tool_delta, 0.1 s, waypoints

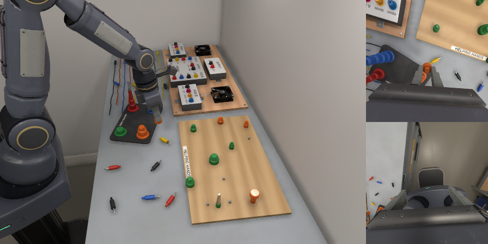R -434 347 240, 0 100 0, -90 0 -44, 110. L -106 573 717, 13 99 5, 32 0 -95, 20. Base. Camera 671, -2 64 76, 100 3 0

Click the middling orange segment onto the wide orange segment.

R500499500500500500500 L445482494500500502480 B500500500
